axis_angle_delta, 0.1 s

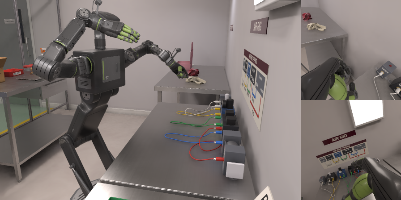R 334 -137 481, 21 80 -56, 98 -18 10, 96, tips 15 -12 123, 21 106 124, 4 106 125, -13 107 122, -28 104 102. L 396 439 187, 65 -14 -75, -1 -98 18, 13, tips 17 -27 106, 17 -67 108, 7 -44 74, -10 -40 66, -21 -40 59. Base. Camera 1060 -1122 520, -50 82 -28, 85 52 0

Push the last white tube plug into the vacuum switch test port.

right position: 0.0 0.0 0.0
left position: -0.6 -0.1 0.2; rotation: -0.72 0.57 -0.39 0.3; thumb: 0.0 0.0 0.0; index: 0.0 0.0 0.0; middle: 0.0 0.0 -0.1; ring: 0.0 0.0 0.0; little: 0.0 0.0 0.0
base: 0.0 0.0 0.0
